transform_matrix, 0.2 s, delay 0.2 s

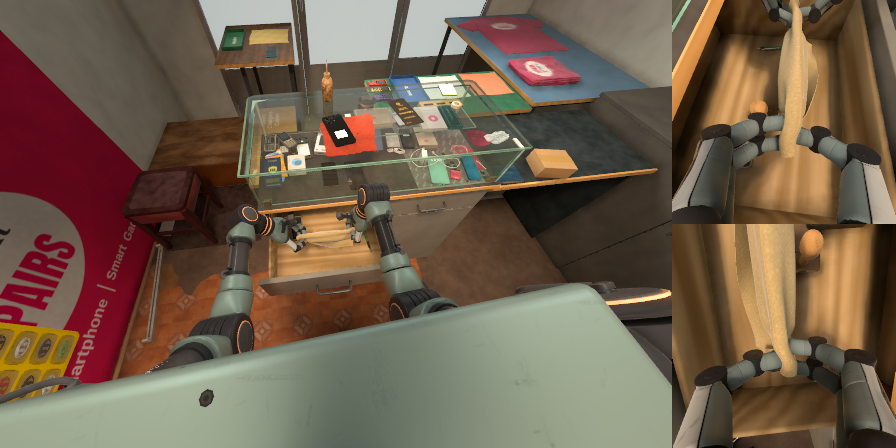R 507 -145 121, 9 19 -98, 100 -6 8, 0, tips 0 -7 129, 12 9 131, -12 8 131. L 516 28 128, 4 -66 -75, -100 -1 -4, 0, tips 0 13 129, 12 -3 131, -12 -5 131. Base. Camera 121 -13 841, 51 -10 -85, -19 -98 0
right matrix: 0.039 0.995 0.088 0.507 0.981 -0.055 0.188 -0.145 0.192 0.079 -0.978 0.121; gripper: 0.000; thumb: 0.000 -0.007 0.129; index: 0.012 0.009 0.131; middle: -0.012 0.008 0.131
left matrix: -0.021 -0.999 0.040 0.516 -0.754 -0.010 -0.656 0.028 0.656 -0.044 -0.753 0.128; gripper: 0.000; thumb: 0.000 0.013 0.129; index: 0.012 -0.003 0.131; middle: -0.012 -0.005 0.131
base: 0.000 0.000 0.000

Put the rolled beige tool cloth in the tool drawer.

right matrix: 0.043 0.990 0.133 0.512 0.987 -0.063 0.149 -0.147 0.156 0.125 -0.980 0.051; thumb: 0.000 0.003 0.122; index: 0.012 -0.002 0.125; middle: -0.012 -0.002 0.125
left matrix: -0.021 -0.999 0.030 0.521 -0.824 0.000 -0.567 0.027 0.566 -0.037 -0.823 0.056; thumb: 0.000 -0.002 0.119; index: 0.012 0.009 0.123; middle: -0.012 0.007 0.123
